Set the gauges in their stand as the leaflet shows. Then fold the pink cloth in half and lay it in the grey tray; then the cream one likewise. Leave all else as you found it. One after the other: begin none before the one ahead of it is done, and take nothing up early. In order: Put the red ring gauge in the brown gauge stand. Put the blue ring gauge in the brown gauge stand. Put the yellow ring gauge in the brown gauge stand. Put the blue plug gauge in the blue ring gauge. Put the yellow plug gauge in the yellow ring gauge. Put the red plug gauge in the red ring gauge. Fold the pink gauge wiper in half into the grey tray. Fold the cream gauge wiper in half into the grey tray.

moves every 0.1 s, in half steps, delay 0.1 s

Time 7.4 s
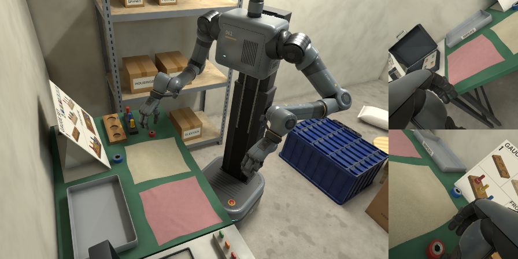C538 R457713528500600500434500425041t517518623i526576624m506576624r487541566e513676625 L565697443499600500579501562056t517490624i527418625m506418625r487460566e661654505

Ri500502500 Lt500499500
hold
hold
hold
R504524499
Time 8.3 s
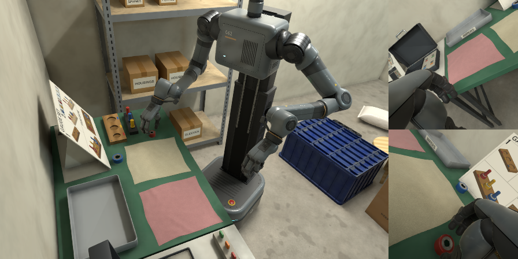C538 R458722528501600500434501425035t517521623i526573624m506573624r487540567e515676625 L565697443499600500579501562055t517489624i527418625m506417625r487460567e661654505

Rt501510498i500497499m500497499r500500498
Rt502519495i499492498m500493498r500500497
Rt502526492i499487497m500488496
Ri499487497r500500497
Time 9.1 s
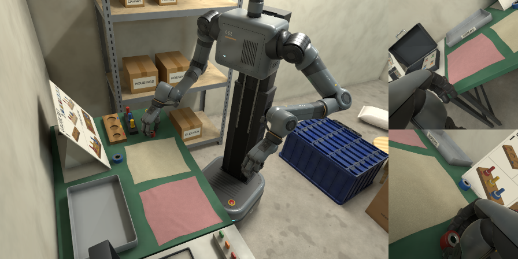C538 R458724528500600500434500425025t516527623i526569624m506569624r487540561e515677625 L565697443499600500579501562055t517489624i527418625m506417625r487460567e661654505

R496474499r500501497
R491452497
R475448494500502500500
R452454492t503517495r500501499
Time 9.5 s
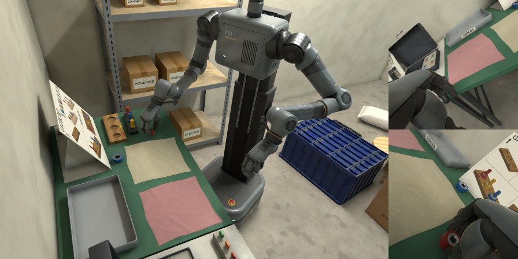C538 R457718527500600500434500425025t516527623i526569625m506569624r487541558e512676624 L565697443499600500579501562055t517489624i527418625m506417625r487460567e661654505

R429470486500502500500t503519494i499490497m500491496
R414488482500504500500t503521493i499488497m500490496r500501499
R408496481500504500500t503522493m500489496
R408498481t503523492
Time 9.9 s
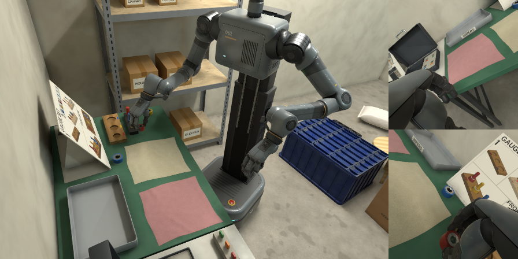C538 R440713524500600500432501427025t517527623i526569624m506569624r486542557e501675616 L565697443499600500579501562056t517489624i527418625m506417625r487460567e661654505

R410498483498504500500
R414496484
R429496486500502502500
R445498489500502502500
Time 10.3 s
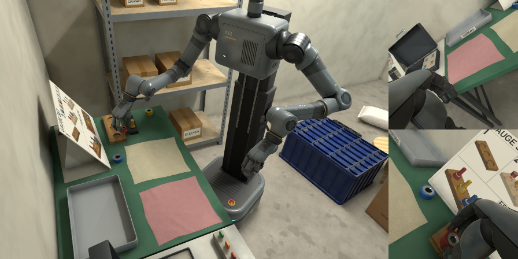C538 R421713520501600500431501428025t517528623i526569625m506569624r486543556e489672608 L565697443499600500579501562056t517489624i527418625m506417625r487460567e661654505

R471498495
hold
Rt503521493
hold
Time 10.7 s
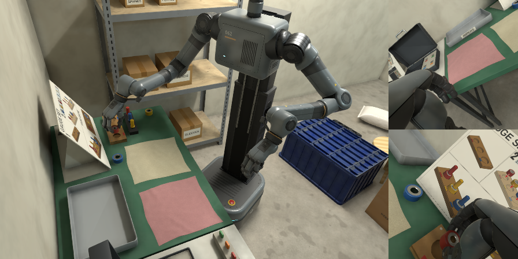C538 R415713519500600500430500428025t517528623i526569625m506569624r486543556e487671606 L565697443499600500579501562056t517489624i527418625m506417625r487460567e661654505

hold
hold
R500514502498500500500
R503526506496500501500
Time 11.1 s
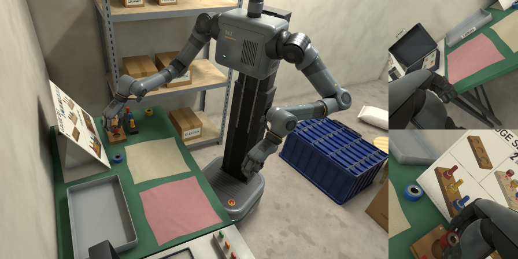C538 R415713519500600500430500428025t517528623i526569625m506569624r486543556e488671606 L565697442499600500579501562056t517489624i527418625m506417625r487460567e661654505

R503530506
R502526502
R500524500
R500522500
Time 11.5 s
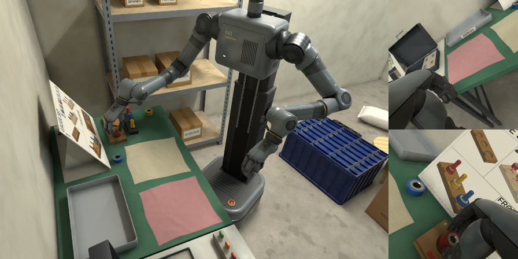C538 R416720520500600498430499428025t517528623i526569625m506569624r486543556e489672606 L565697443499600500579501562056t517489624i527418625m506417625r487460567e661654505

R500512500
hold
hold
hold
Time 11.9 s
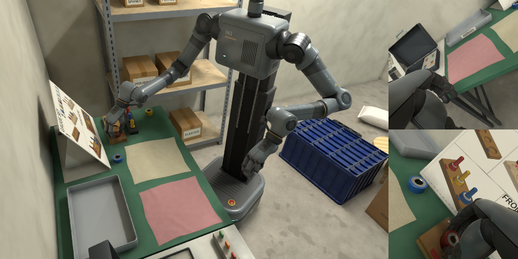C538 R416721520500600499430499428025t517528623i526569625m506569624r486543556e490672606 L565697443499600500579501562056t517489624i527418625m506417625r487460567e661654505

Rt501511497i499494498m500495498
R500502502t500501500i500499500m500499500
R500500502t500499500i500501500m500501500
Rt500498500i500501500m500501500
R500498502t500498500i500502500m500502500
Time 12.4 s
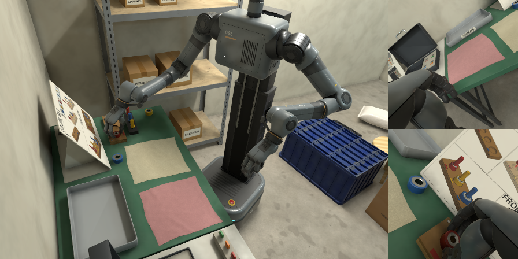C538 R416721520500600499430499428028t517526623i526572625m506571624r486543556e490672606 L565697443499600500579501562056t517489624i527418625m506417625r487460567e661654505

R500492500t500499500i500500499m500500499
R501472494t500493500i501505500m500505500r500499502
R503454483t500487500i501511500m500511500r500499505
R510462454500498500500t500487500i501511500m500512500r500498506
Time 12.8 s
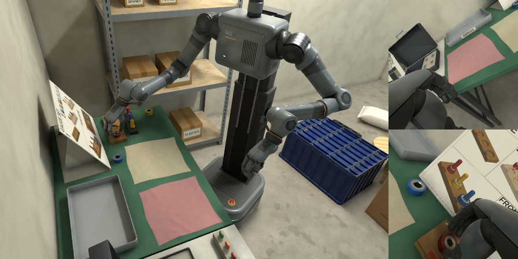C538 R416715518500600498430499428046t517517623i527580625m506579624r487541560e489672606 L565697443499600500579501562056t517489624i527418625m506417625r487460567e661654505

R520480424500496500500t500491500m500507500r500498506
R525492407502494500500i500502500r500499505
R526498400502494500500
R524498401502494500500r500500502
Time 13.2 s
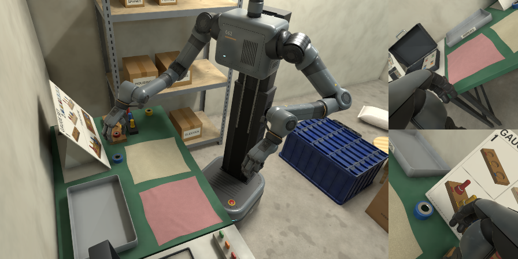C538 R421714500500600499433500426056t517511623i527584624m506583624r487540565e486671592 L565697442499600500579501562056t517489624i527418625m506417625r487460567e661654505

R525498407500494500500
R521498421500494500500r500500501
R516500440
R507500468
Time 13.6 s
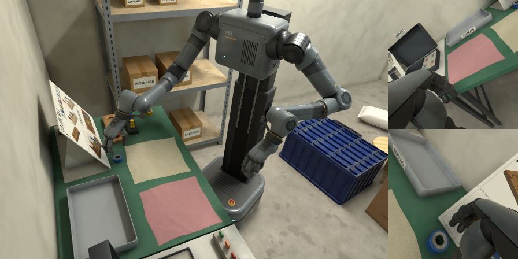C538 R425714483500600501436501423057t517510623i527583624m506583624r487540567e485667578 L565697442499600500578501562056t517489624i527418625m506417625r487460567e661654505

R503500491
hold
hold
hold
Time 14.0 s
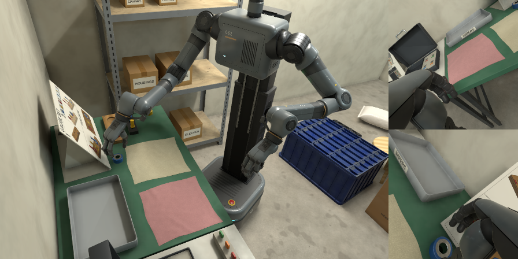C538 R425714481500600500436500423057t517510623i527583624m506583624r487540567e485667577 L565697443499600500579501562056t517489624i527418625m506417625r487460567e661654505

hold
R494524501
R489548504t500504500i500497500m500497500
R492554503t500509500i499491500m500492500
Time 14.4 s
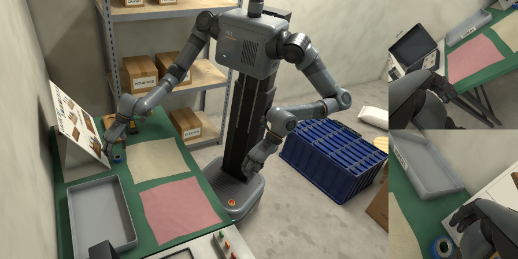C538 R424719482500600500436500423055t517511623i527583625m506583624r487540567e485667576 L565697443499600500579501562056t517489624i527418625m506417625r487460567e661654505

R498544500t500508500m500492500
R500526500t500507500i500497500m500497500r500500499
Rt501516498i500494499m500494499r500500497
Rt502525494i499490498m500491497
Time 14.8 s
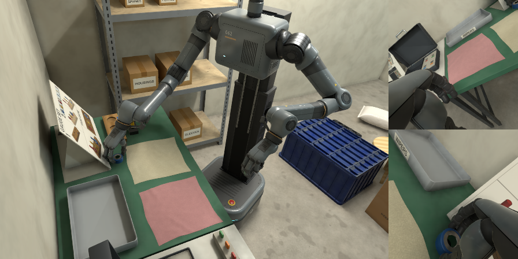C538 R424725482500600500436500423040t517519623i526576624m506576624r487540565e486667575 L565697443499600500579501562056t517489624i527418625m506417625r487460567e661654505

Rt502525494i499488498m500489497r500500497
Rt502526493i499486497m500486496r500500497
Ri499485497r500500497
Rr500500497
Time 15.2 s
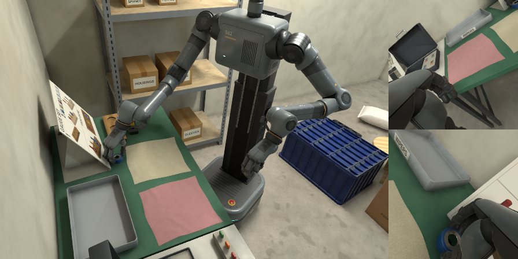C538 R424725482500600500436500423037t516521623i526575624m506575624r487540562e486667575 L565697443499600500579501562056t517489624i527418625m506417625r487460567e661654505

Rt503525493i499486497r500500497
R500496502t503524494i499487498m500488497
R499472506t503523494i499488498r500501498
R496446513
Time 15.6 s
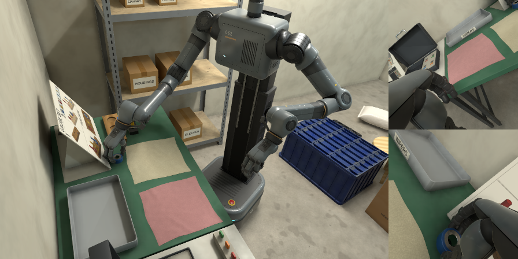C538 R424723483500600500436501424037t516521623i526575625m506575624r487540558e486667576 L565697442499600500579500562056t517489624i527418625m506417625r487460567e661654505

R488444537t503521495i499489498m500489497r500501499
R478456564500504500500r500501499e488508559
R472476586500506500500t503520495m500490497r500501499
R468490599500504500500i499490498r500501499
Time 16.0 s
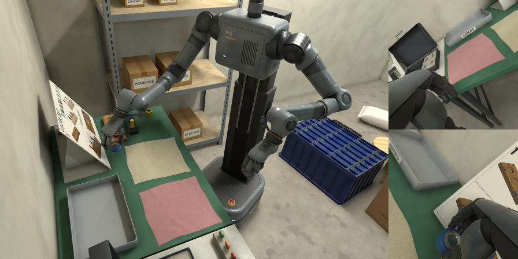C538 R419714498500600500434500425038t517521623i526575625m506575624r487542557e484669588 L565697443499600500579501562056t517489624i527418625m506417625r487460567e661654505

R467498603500504500500t502519495r500501499
R467498603500506500500
R468500601500506500500
R468500601500506500500t502521495i499489498m500489497
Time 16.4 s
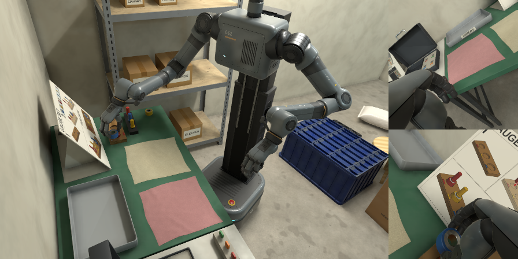C538 R413714517500600500431500428038t517520623i526575625m506575624r486543556e485670604 L565697443499600500579501562056t517489624i527418625m506417625r487460567e661654505

R467498603502506500500
R467498603502506500500
R468498601500506500500
R470498596
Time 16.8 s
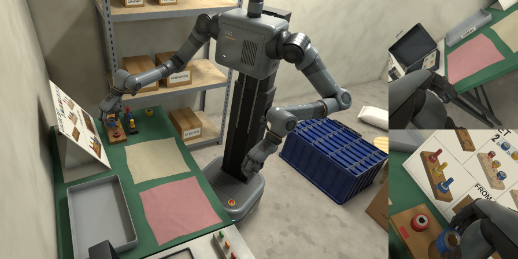C538 R405714540500600500428500431038t517520623i526575625m506575624r486543556e487668618 L565697443499600500579501562056t517489624i527418625m506417625r487460567e661654505

R475498581500504500500
R480498562
R490498534500502500500
hold
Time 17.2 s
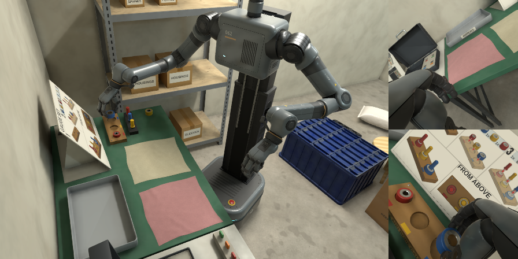C538 R401714554500600499426500432038t517520623i526575625m506575624r486543556e488666626 L565697443499600500579501562056t517489624i527418625m506417625r487460567e661654505

hold
hold
R502518498
R504536497
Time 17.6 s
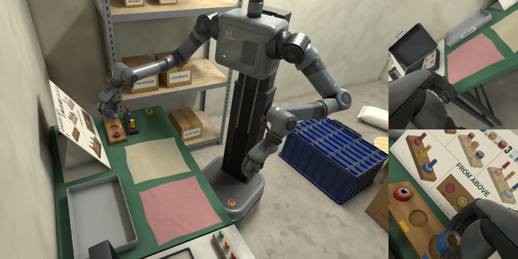C538 R401715553500600500426500432038t517520623i526575625m506575624r486543556e488667625 L565697443499600500579501562056t517489624i527418625m506417625r487460567e661654505

R502538498
R500528498
R502516500
hold
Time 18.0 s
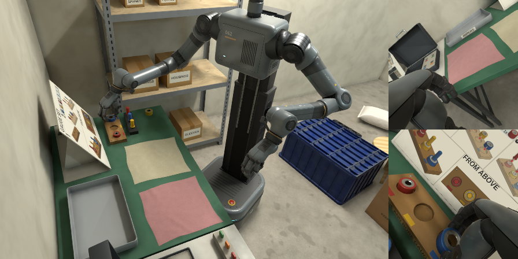C538 R401721553500600500426500432038t517521623i526575625m506575624r486543556e489668624 L565697443499600500579501562056t517489624i527418625m506417625r487460567e661654505

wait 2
Rt502516497i499491499m500492498
R500500500t501506499i500497499m500497499
Rt500499500i500501500m500501500
R500498500t500499500i500501500m500501500
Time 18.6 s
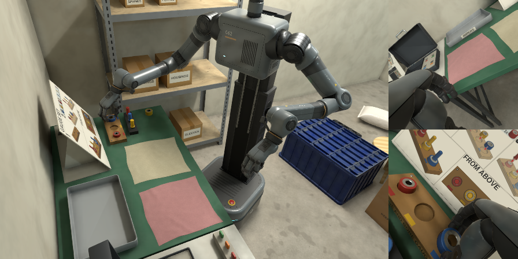C538 R402721553500600500426500432039t517520623i526575625m506576624r486543556e489668624 L565697443499600500579501562056t517489624i527418625m506417625r487460567e661655505

Rt500498500i500501500m500501500
R500492502t500498500i500502500m500502500
R502470502t500493500i501506500m500506500r500499502
R505446503t500496500i500503500m500503500r500499504
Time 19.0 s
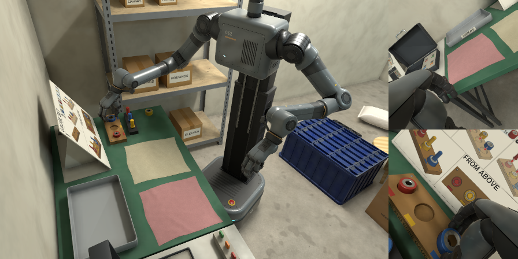C538 R402720553500600500426500432044t516517623i526578625m506578624r486543556e489667624 L565697443499600500579501562056t517489624i527418625m506417625r487460567e661655505

R518438509t500497500r500498506
R533442517500498498500r500498506
R556458529500496498500r500499505
R576474540500494500500r500500504
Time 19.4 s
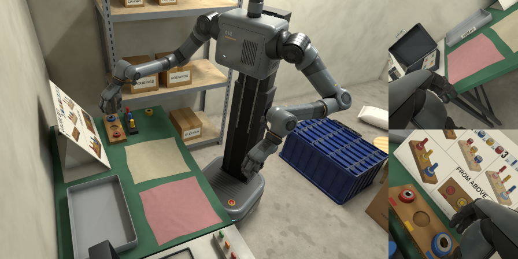C538 R407707556500600500427500432051t516514623i527581625m506581624r487540563e493666632 L565697443499600500579500562056t517489624i527418625m506417625r487460567e661654505

R589490544500492500500
R593498545500492500500
R593502545502494500500r500500501
R591506545502494500500
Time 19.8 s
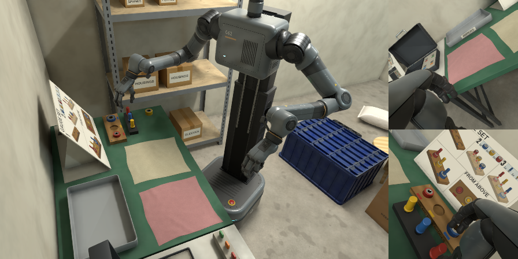C538 R426705565500600500431499428051t516513623i527581625m506581624r487540566e509664645 L565697443499600500579501562056t517489624i527418625m506417625r487460567e661654505

R589516544500492500500
R584528541500492498500
R564536532
R542538521502498500500
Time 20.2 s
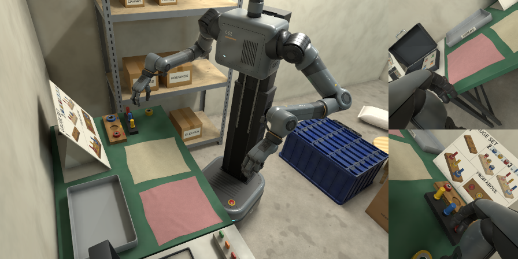C538 R446710575500600500434500425051t516513623i527581625m506581624r487540567e527659654 L566697443499600500579501562056t517489624i527418625m506417625r487460567e661654505

R520526511
R505510503
hold
hold
